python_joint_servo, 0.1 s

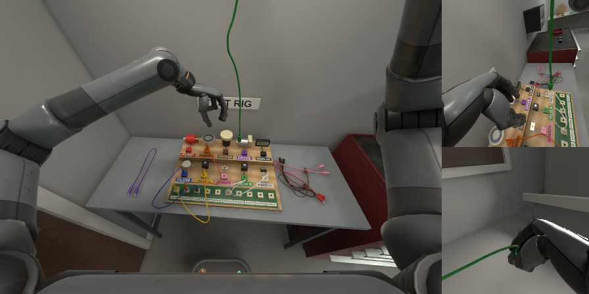R joints 78 46 -9 112 69 -58 1, 525 -26 772, 73 53 -43, 1 62 78, 4, tips 16 35 123, 24 56 124, 6 54 124, -14 43 56. L joints 67 59 -49 110 101 -64 15, 536 18 323, -28 -20 -94, -59 81 0, 37, tips 17 -20 124, 26 -73 125, 6 -74 125, -13 -40 67. Torso joints 750. Base. Head 0 49. Camera 128 0 643, 66 0 -75, 0 -100 0
right.servo_j([1.363, 0.809, -0.165, 1.953, 1.197, -1.004, 0.011])
right.gripper.move(0.004)
right.move_thumb(0.016, 0.035, 0.123)
right.move_index(0.024, 0.056, 0.124)
right.move_middle(0.006, 0.054, 0.124)
right.move_ring(-0.014, 0.043, 0.056)
left.servo_j([1.174, 1.023, -0.854, 1.917, 1.762, -1.120, 0.258])
left.gripper.move(0.037)
left.move_thumb(0.017, -0.020, 0.124)
left.move_index(0.026, -0.073, 0.125)
left.move_middle(0.006, -0.074, 0.125)
left.move_ring(-0.013, -0.040, 0.067)
torso.move(0.750)
base.move(0.000, 0.000, 0.000)
head.move(0.000, 0.849)

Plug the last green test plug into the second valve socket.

right.gripper.move(0.000)
right.move_thumb(0.018, 0.045, 0.120)
right.move_index(0.023, 0.049, 0.122)
right.move_middle(0.006, 0.050, 0.123)
right.move_ring(-0.013, 0.043, 0.056)
